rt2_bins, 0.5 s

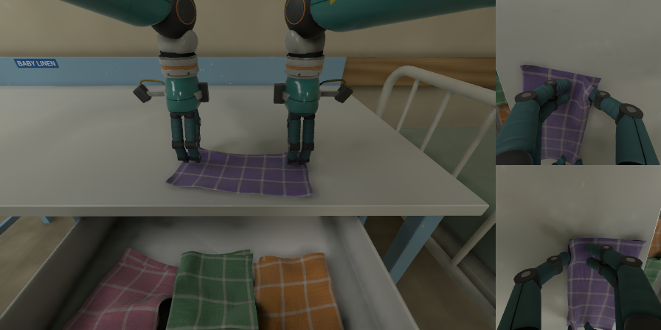R 582 -92 826, -1 -2 -100, -100 0 1, 24, tips 0 -21 145, 12 20 146, -12 20 147. L 591 111 825, 0 0 -100, 100 0 0, 24, tips 0 21 145, 12 -20 146, -12 -20 146. Base. Head 0 34. Camera 197 0 1058, 83 0 -56, 0 -100 0

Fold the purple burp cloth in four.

0 130 128 148 128 128 128 187 128 124 128 128 132 128 128 132 128 131 128 149 128 128 128 186 128 132 128 128 124 128 128 124 128 128 128 128 128 128
